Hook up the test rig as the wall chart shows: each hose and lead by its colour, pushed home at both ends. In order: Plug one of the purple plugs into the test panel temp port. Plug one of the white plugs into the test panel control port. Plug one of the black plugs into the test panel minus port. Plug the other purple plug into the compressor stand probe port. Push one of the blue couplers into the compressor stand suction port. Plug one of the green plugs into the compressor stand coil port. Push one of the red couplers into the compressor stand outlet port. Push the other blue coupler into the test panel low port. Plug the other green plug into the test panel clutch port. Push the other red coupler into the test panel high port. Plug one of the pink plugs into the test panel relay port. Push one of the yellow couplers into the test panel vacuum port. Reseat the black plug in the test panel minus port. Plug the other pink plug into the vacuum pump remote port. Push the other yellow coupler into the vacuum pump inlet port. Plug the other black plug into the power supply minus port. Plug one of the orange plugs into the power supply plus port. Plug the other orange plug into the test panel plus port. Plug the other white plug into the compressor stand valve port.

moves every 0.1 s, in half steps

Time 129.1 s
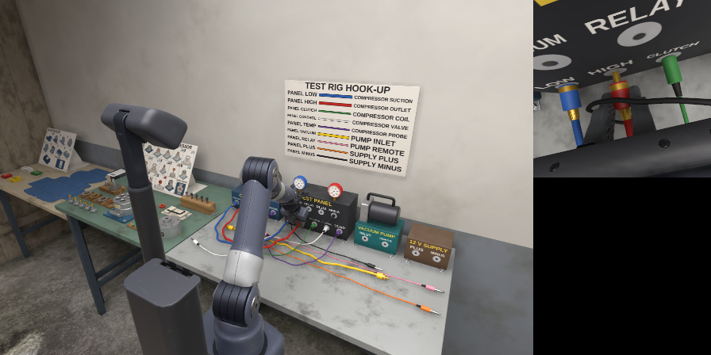C525 R533699557526586543585500448019e492597468

R504498507
R505498508
R506498510
R508498512
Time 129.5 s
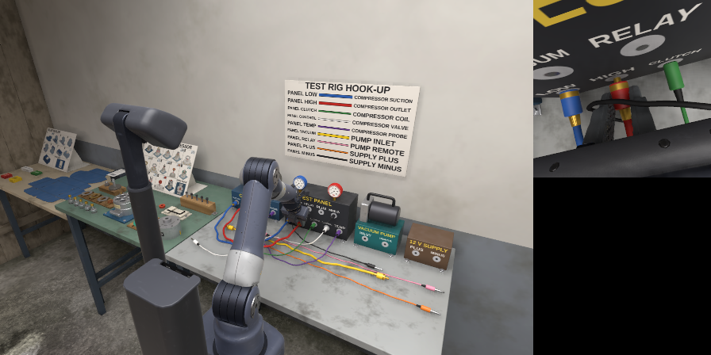C525 R533699558526587543585500448019e493598470

R508498512
R510498515
R510498515
R509498513
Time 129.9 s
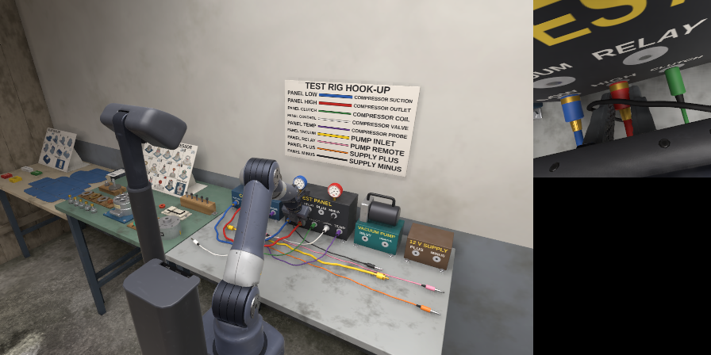C525 R534699559526587542585500448019e493598471

R505498508
R502498503
R500498500
R500498496
hold
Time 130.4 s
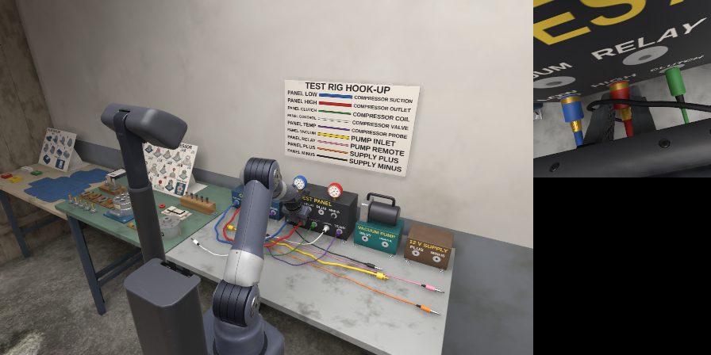C525 R534699559526586543585500448019e493598470

R500498496
hold
hold
R500498496500500500516
hold
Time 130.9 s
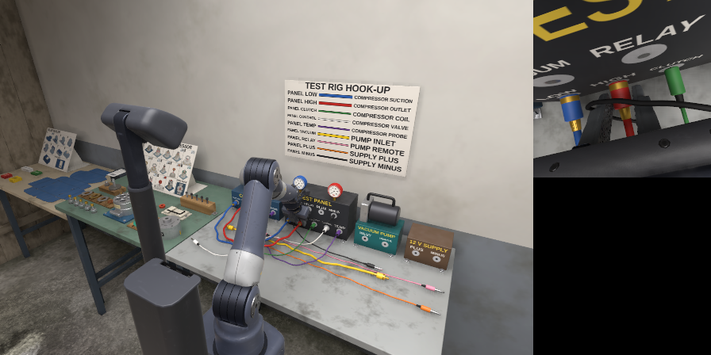C525 R534699559526586543585500448030e493598470

hold
hold
R495492496
R487474487
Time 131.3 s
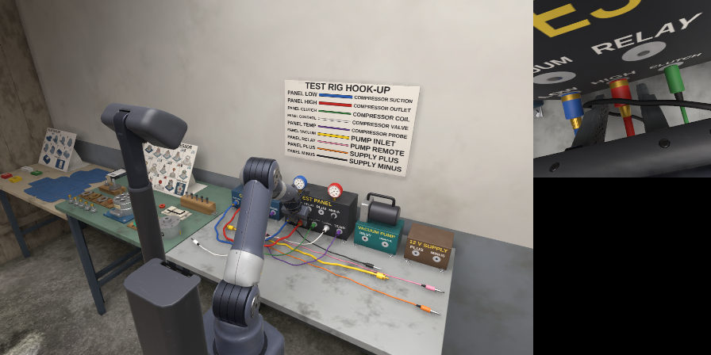C525 R534698559526586543585500448035e493598470

R478462481500496500500
R476466482500482500500
R478476484500470500490
R479480485500464500500
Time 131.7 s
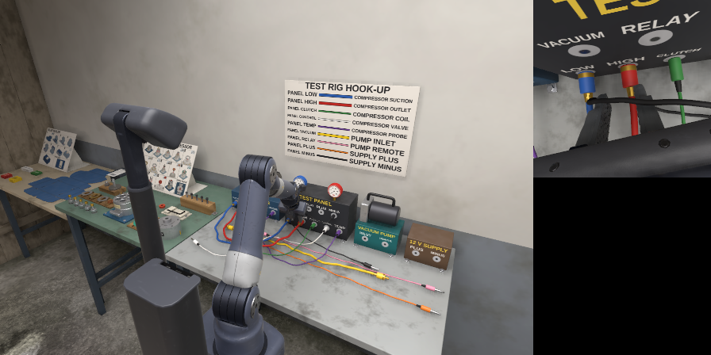C525 R528692555519586547592500462025e491593463

R475484487500462500500
R475488487500462500500
R475490487500464500500
R474490488500464500500
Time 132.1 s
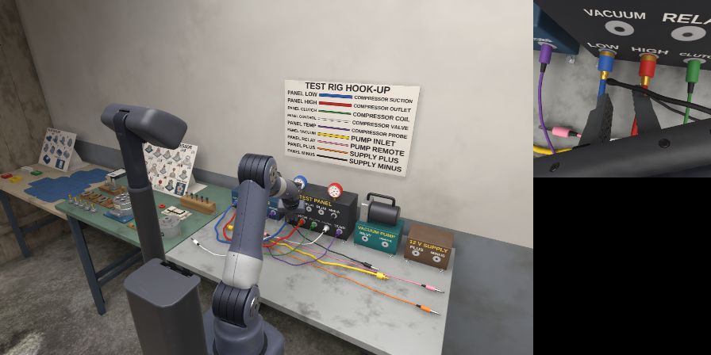C525 R523689553506586550599500488025e491591459

R471492488500464500500
R471494488500462500500
R472496490500462500500
R472498490500464500500
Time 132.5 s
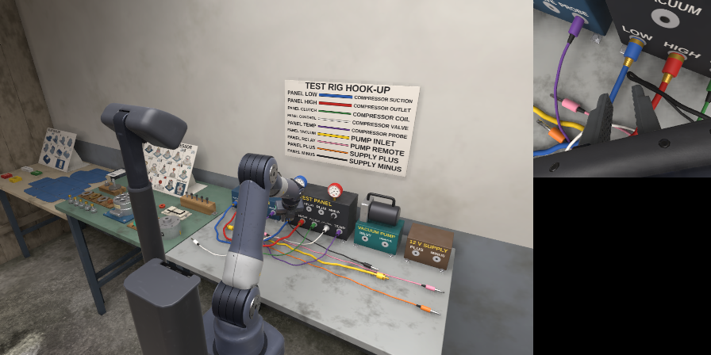C525 R517688551492586550599500516025e491590457

R470500491500464500500
R470502491498464501500
R470502491498464501500
R471504492500464500500
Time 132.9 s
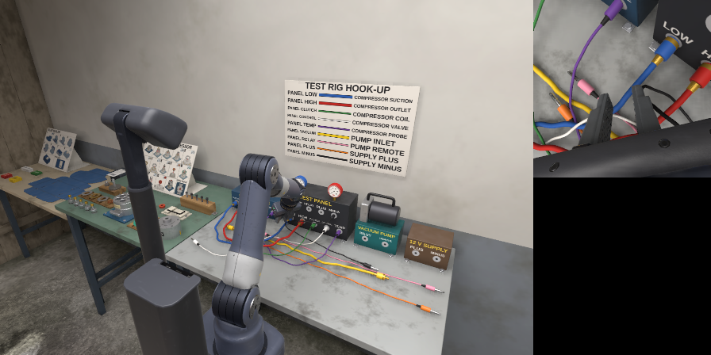C525 R510689549479587545591500542025e492591458

R471506492500462500500
R471508492500462500500
R472510494500464500500
R473512496500464500500
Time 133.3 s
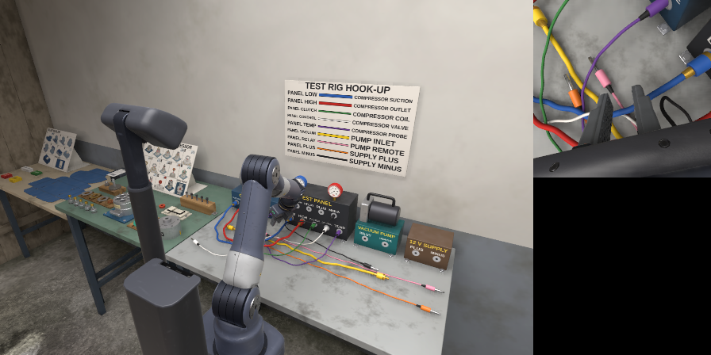C525 R504691548467587538575500566025e493593461

R473516496500464500500
R475518497500464500500
R478520500500466500500
R484522501500476500500
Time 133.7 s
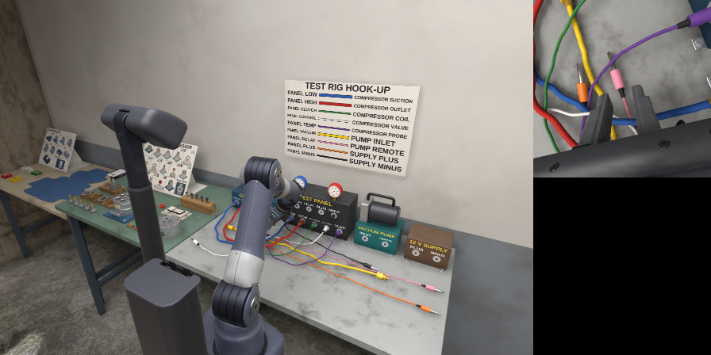C525 R499695548459587529558500581025e494596467

R488520500500486500500
R493510500
hold
hold
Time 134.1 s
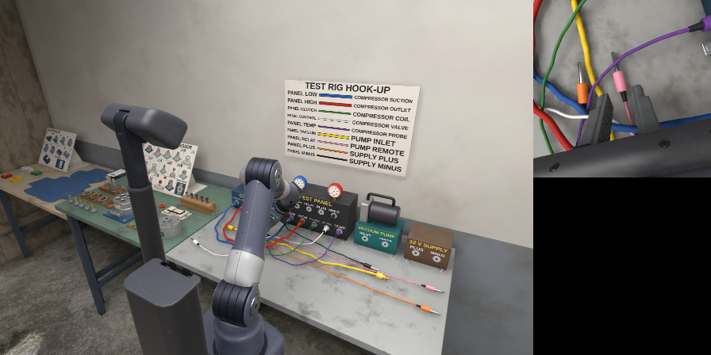C525 R497698549458587526553500585025e494598469

R494512502
R484526505
R483530506
R487526506
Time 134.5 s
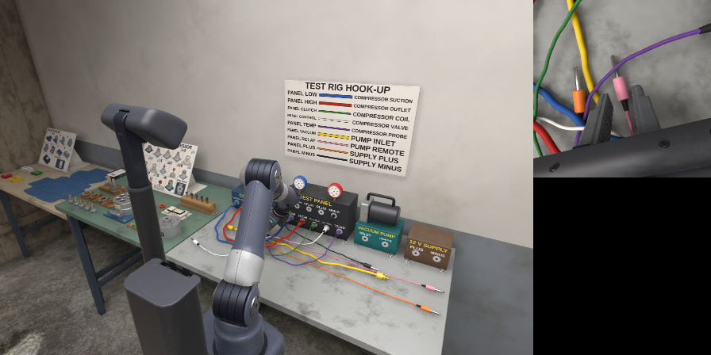C525 R495703550458587526553500585025e494599472

R491520504
R491516504
R494510502
R497506499
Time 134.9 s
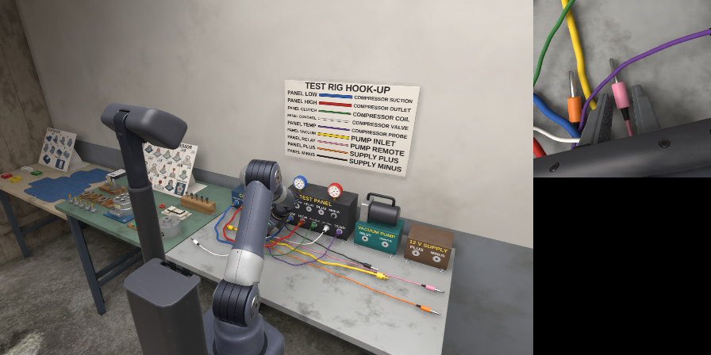C525 R493706551458587526553500585025e494601474

R499502498
hold
R499500498
R499500498500500500475
hold
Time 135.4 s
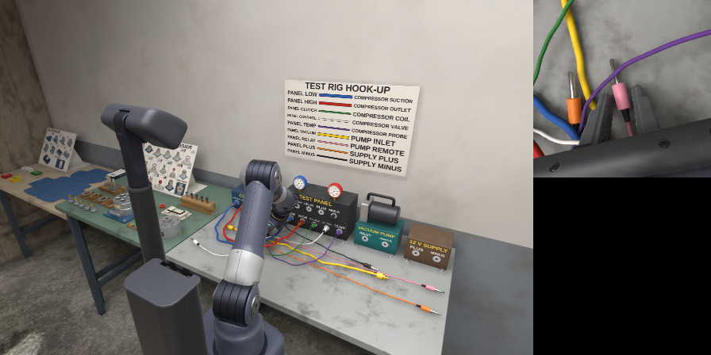C525 R493707551458587526553500585020e494601474

R502498499
hold
hold
hold
hold
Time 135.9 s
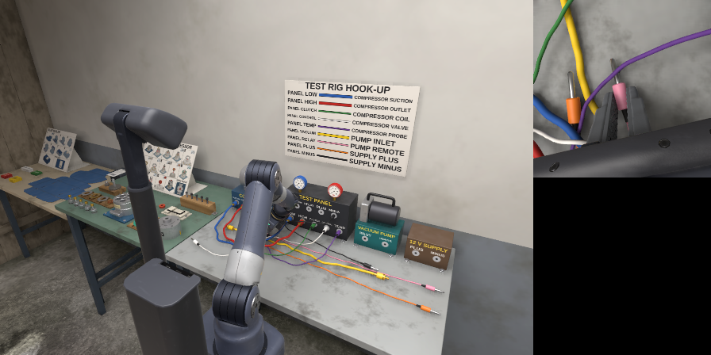C525 R493707551458587526553500585013e494602474

hold
R502478496500502500500
R506458494500508500500
R510452494500518500500
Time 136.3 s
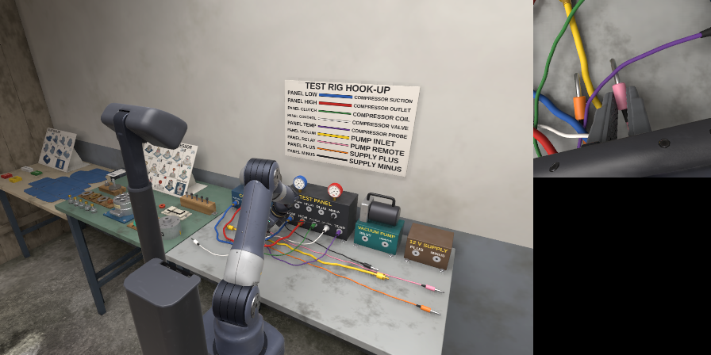C525 R494701551459587528557500582013e493599472

R513458494501530502500
R516460492501536502500
R521464489500536500500
R525466487499536498500
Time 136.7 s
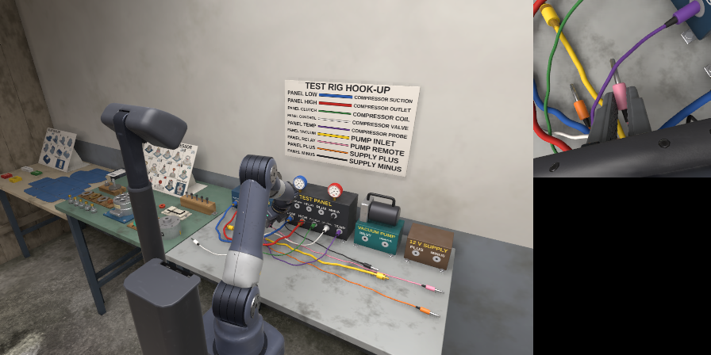C525 R498693549467587538576500565013e491594464

R526468488500536500500
R527468487500534500500
R532470487500536500500
R535474487499536498500
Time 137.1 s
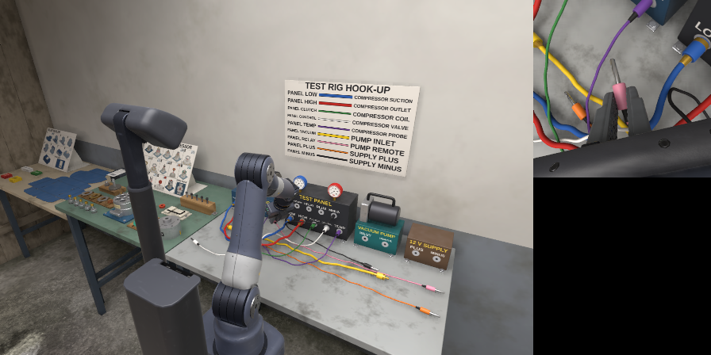C525 R504687547479587545591500542013e489589456

R535476487499536498500
R535478487500536500500
R537478488500536500500
R537482488500536500500
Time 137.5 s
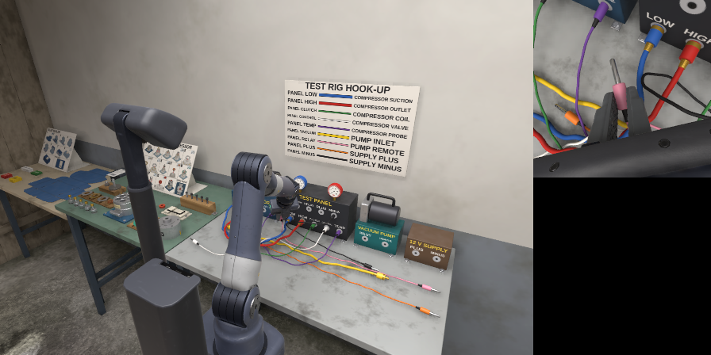C525 R512683545492587549599500516013e487587450

R538482490499536498500
R540484491499536498500
R541486493500536500500
R541490493500536500500
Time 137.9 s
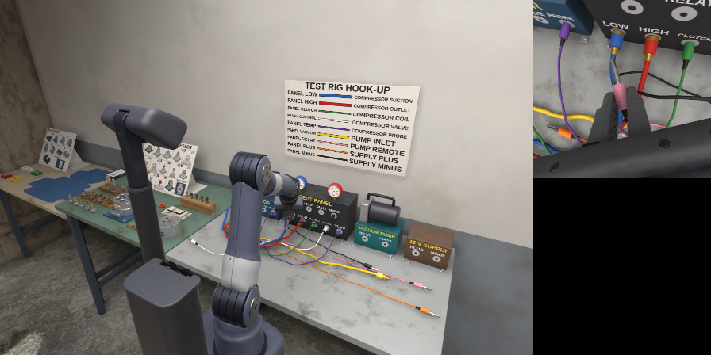C525 R520680543505587549599500489013e486586448

R542492495500536500500
R540494500500536500500
R542498502500536500500
R540502507500536500500
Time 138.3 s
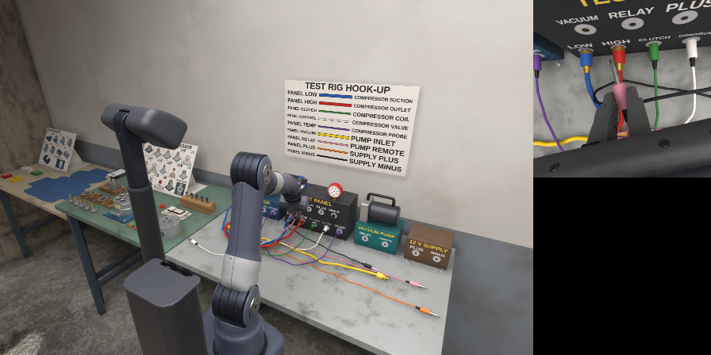C525 R529679543518587546593500463013e487586449

R538504511500534500500
R529510515499526498500
R521508518499518498500
R511504510
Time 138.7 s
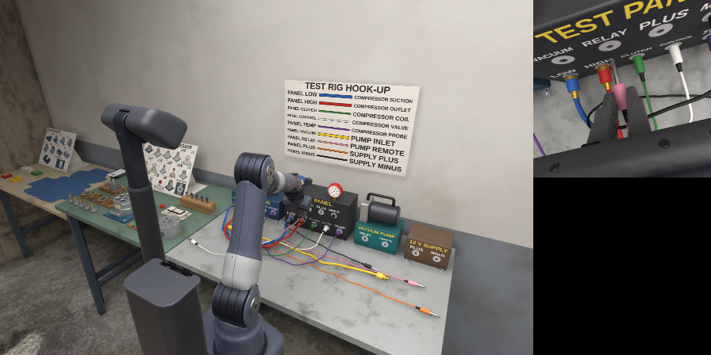C525 R535681547526587541585499447013e489588454

R506500501
R501500497503500501500
hold
hold
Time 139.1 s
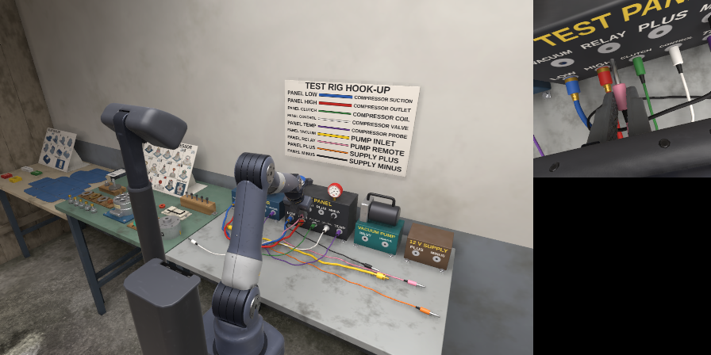C525 R535681547526587542585500447013e489588454

hold
hold
hold
hold
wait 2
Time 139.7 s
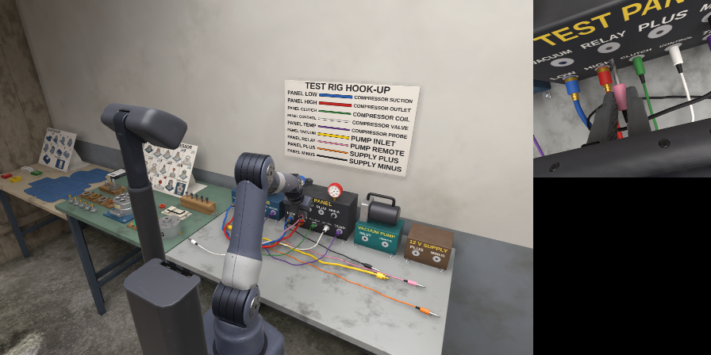C525 R535681547526587542585500447013e489588454

R503498501498500501500
R505498504
R505498508498500501500
R505496508498500501500
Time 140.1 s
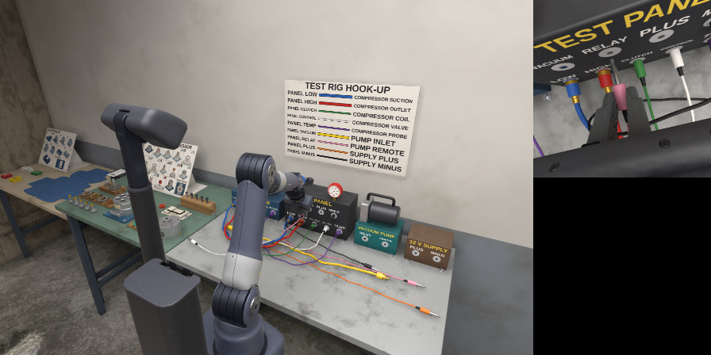C525 R536681548526587541585500447013e490589456

R504496507498500501500
R507496507
R507498507
R507500507
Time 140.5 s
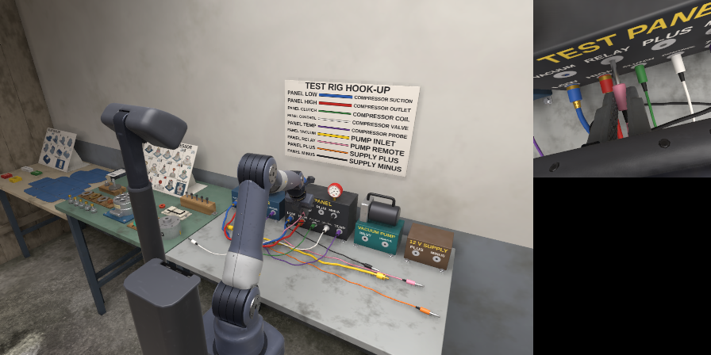C525 R537681550525588540585500447013e491590457

R505498508
R508496509
R509494511
R510492512
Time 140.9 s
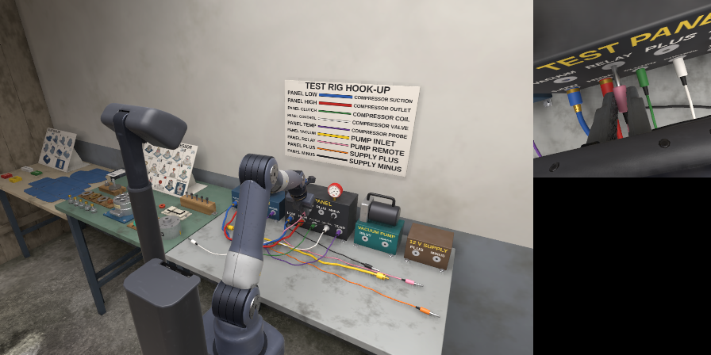C525 R538682552525588540585500447013e491591459

R509494511
R508494509
R510494512
R511494514
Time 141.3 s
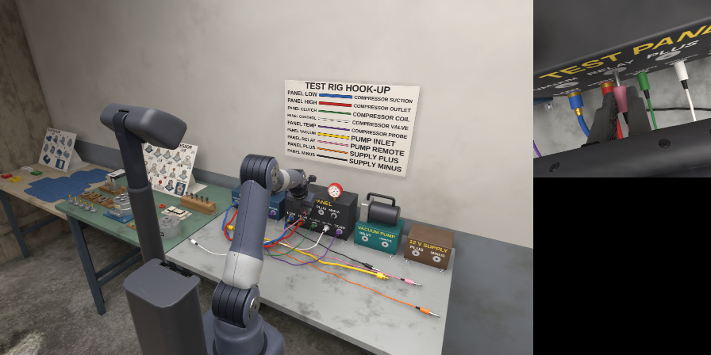C525 R539681553524589539585500447013e492592460

R511496517
R510496515
R511496517
R515496519
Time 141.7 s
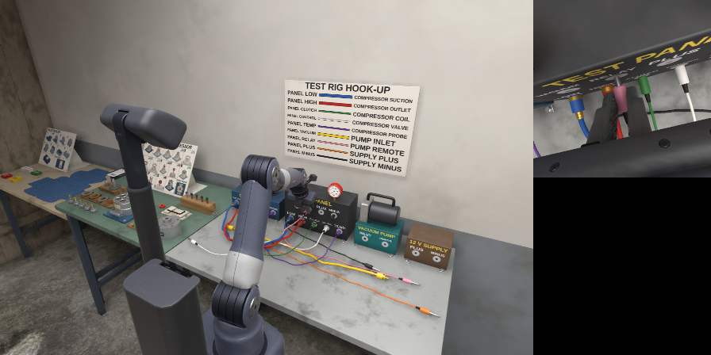C525 R540681554524589538585500447013e493593462

R515496519
R513496516
R502500499500500500500
R502498499503500498500
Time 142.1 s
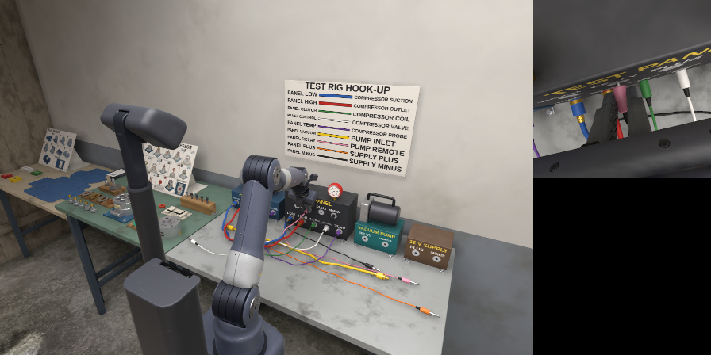C525 R540681555524589538585500447013e493594463

hold
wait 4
R501496502
R501496502501500497500
R502496503
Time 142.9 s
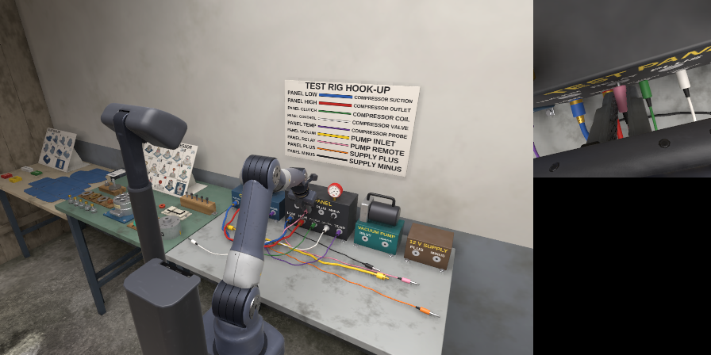C525 R540681555525589539585500447013e493593463

R504496507
R506496510
R508496512
R509498513
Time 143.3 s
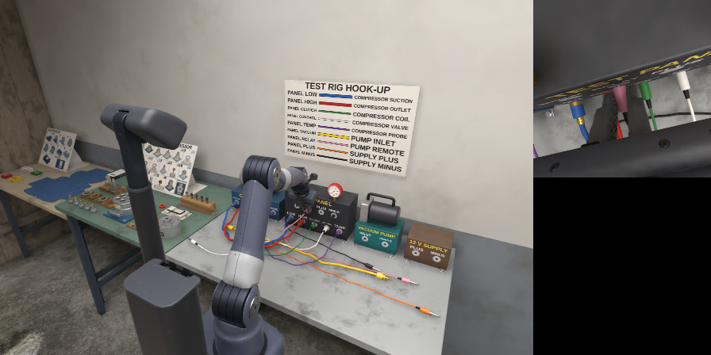C525 R541681556525589538585499447013e494594463

R509498513
R509498513
R510498515
R508498512
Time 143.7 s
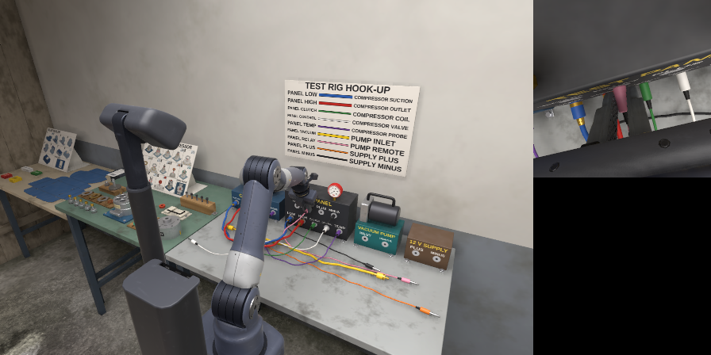C525 R541681556524590537585499447013e494595464

R505498508
R503496505
R501496502
R500496500
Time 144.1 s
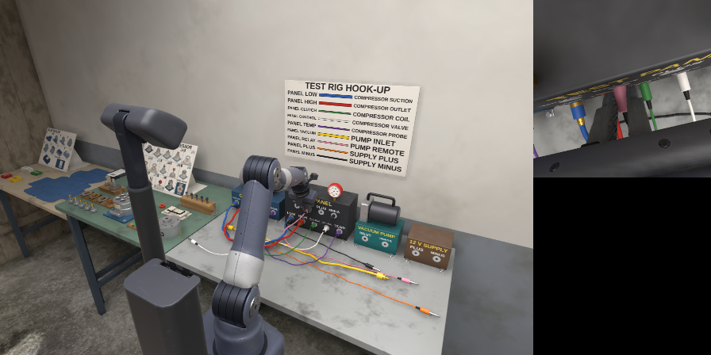C525 R541681556524589538585499447013e494594464

R500496500502500499500
hold
hold
R501498497500500500500
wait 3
R499498498500500500516
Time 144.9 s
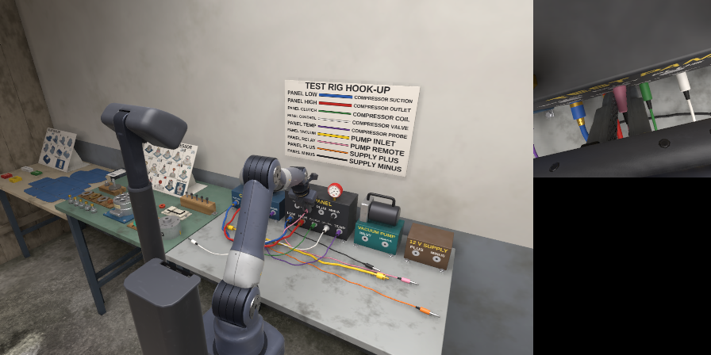C525 R541681556525589538585499447013e494594463

hold
hold
hold
R500496496
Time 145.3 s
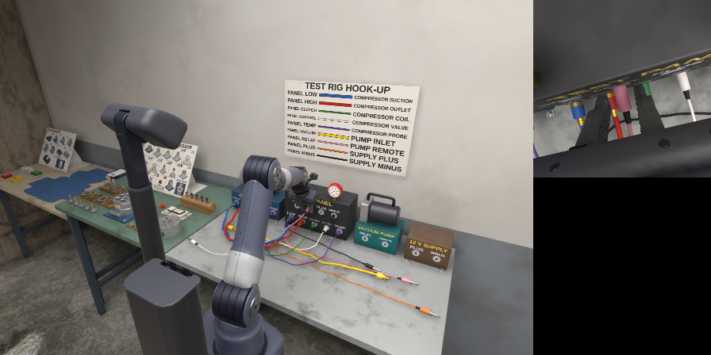C525 R541681556525589538585499447029e494594463

R494476490502500499500
R484454482503496498506
R470440479502484499500
R457438478500472500500
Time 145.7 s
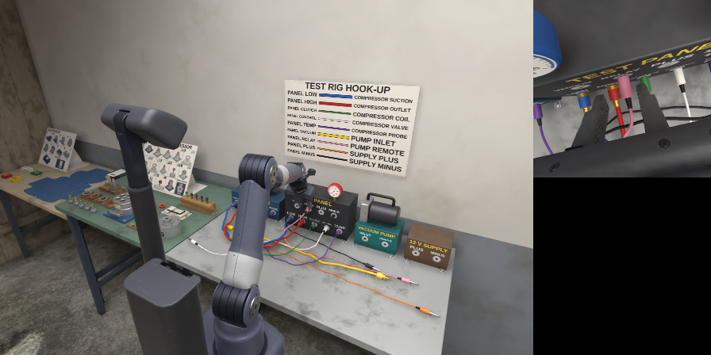C525 R538675554524589539586499449035e491590458

R445446481500464500500
R434458486502462499500
R428470492502462499500
R425482494500464500500
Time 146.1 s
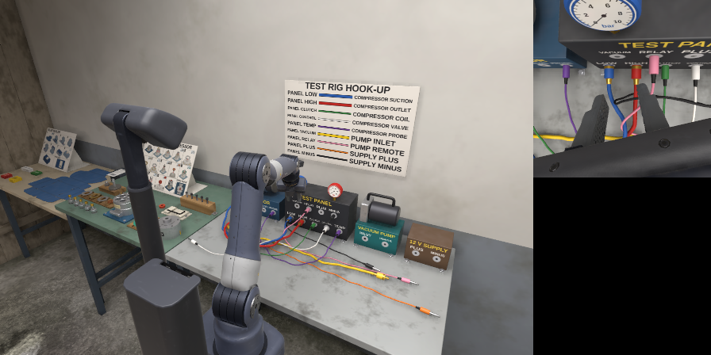C525 R524664551512588546597499477035e485586449

R424492497500464500500
R422500500501462502500
R422508505503462501500
R422514505502464499500
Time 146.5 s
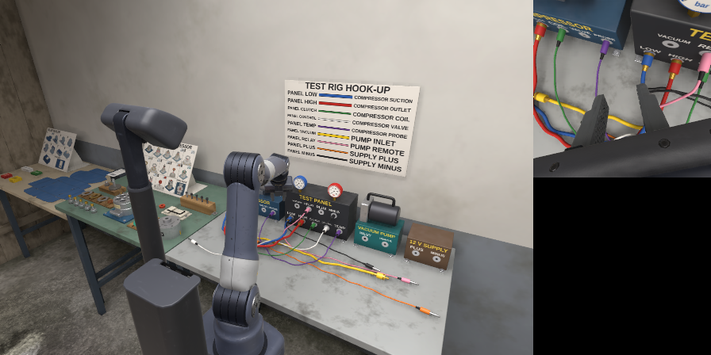C525 R507664551499588548600498504035e482585447

R425518505500464500500
R426524507501462502500
R430528509501462502500
R430530509501464502500
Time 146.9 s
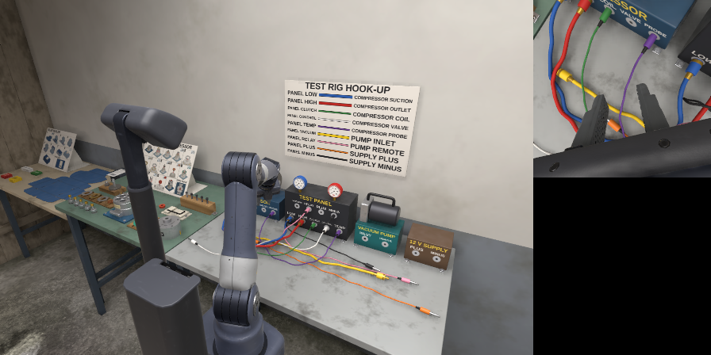C525 R491669553486588546595498531035e480585449

R431536511500464500500
R434540512502462499500
R438542511501462502500
R439544513501464502500
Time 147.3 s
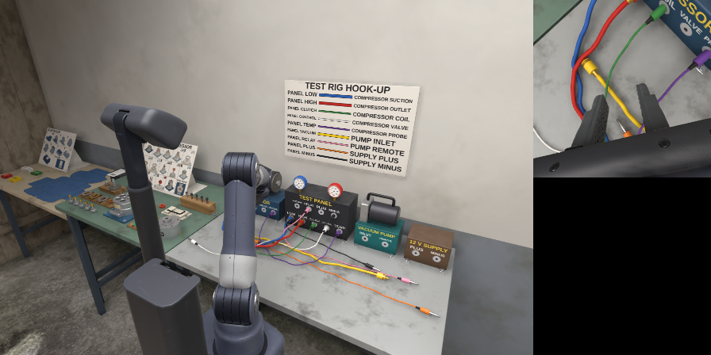C525 R476678556474588541582498557035e479588457

R443548515501464502500
R447554513501462502500
R454556513501464502500
R458558513501466502500
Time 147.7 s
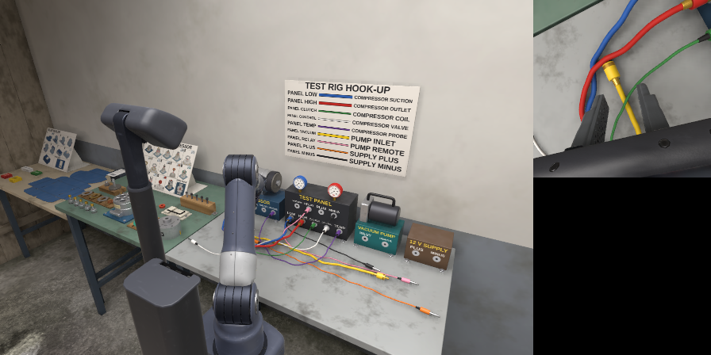C525 R464689560463587532564498577035e478594468

R467552512501474502500
R478542510500484500500
R491522504502492499500
hold
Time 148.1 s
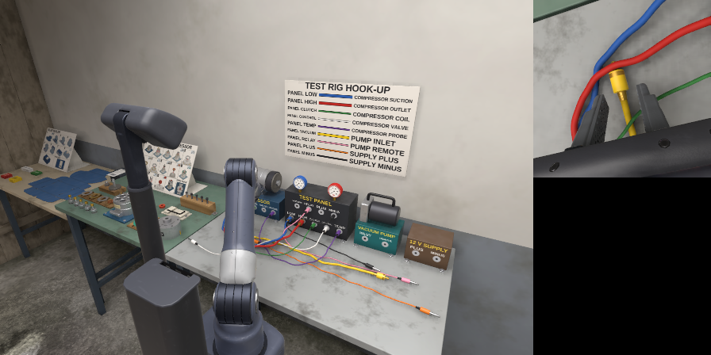C525 R459698562459587527553499585035e477600476

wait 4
R502498499
hold
R502498499
hold
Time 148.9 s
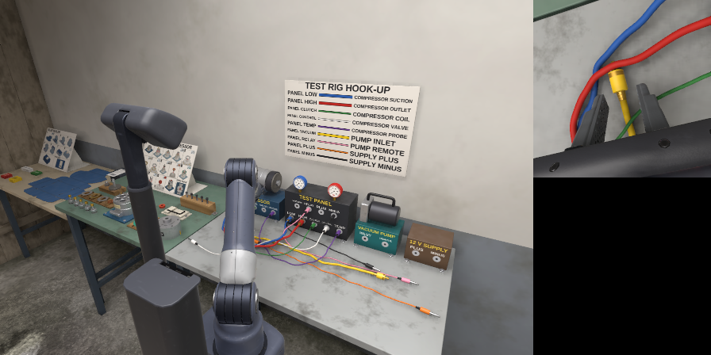C525 R459699562459587528552498585035e477600476

hold
R498502497498500504493
R493508497
R489518502498498501500
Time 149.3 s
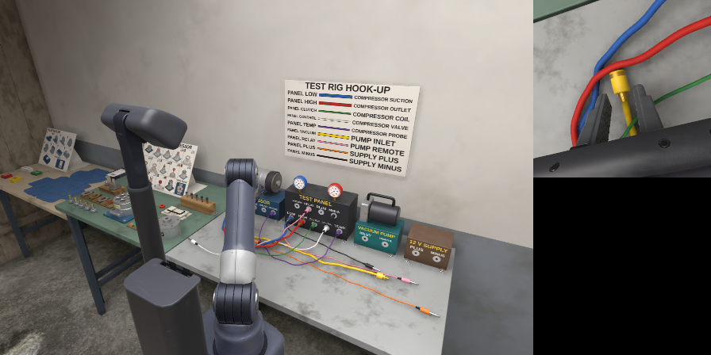C525 R458700562457587526552500585028e478600476

R486524504
R487526506
R489522505
R492516503
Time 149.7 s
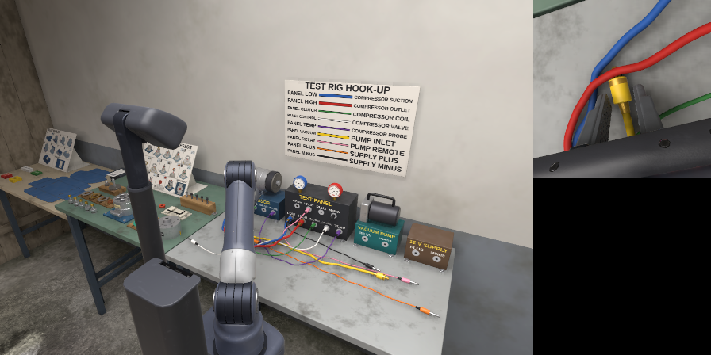C525 R455706564457587525552500586028e476603480

R494510502
R496502500
R497500499
R499498498
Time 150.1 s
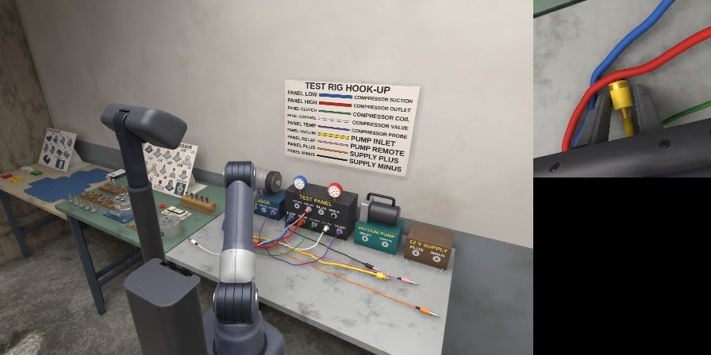C525 R454707564457587526552500586028e476604481

R499498498500500500472
hold
hold
hold
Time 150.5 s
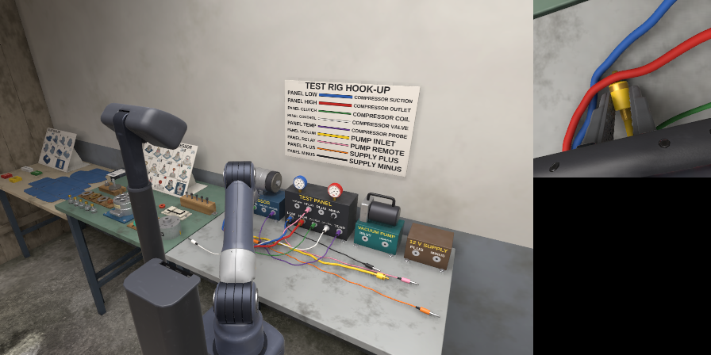C525 R454707564457587526552500586019e476604481

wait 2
R508496495
R515494490
R522492486
R525488484
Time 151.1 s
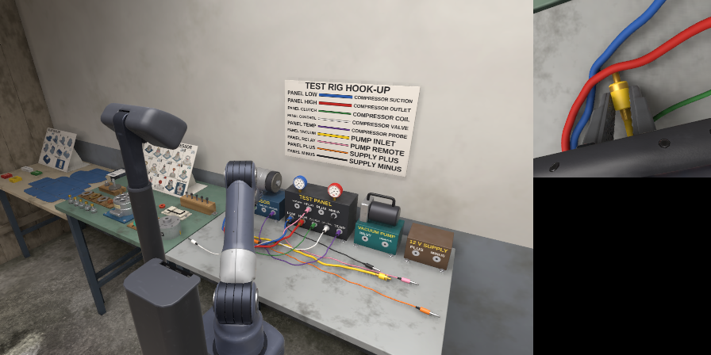C525 R456706563457587526552500586019e477603480

R520472487501504502500
R513454491500508500500
R512442492500518500500
R518440491500530500500
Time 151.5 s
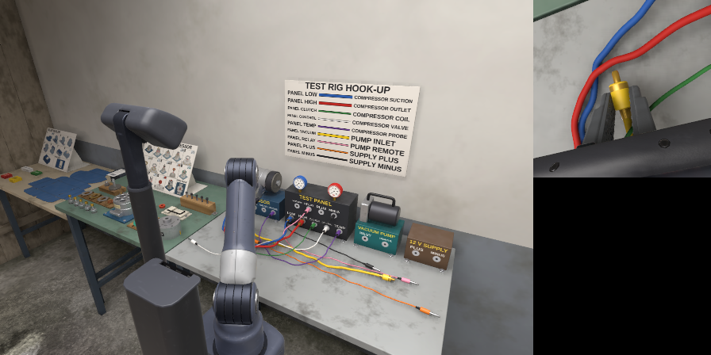C525 R460698561459586529558500582019e478598474

R527442487500536500500
R535444487500536500500
R541450486500536500500
R546456482500536500500
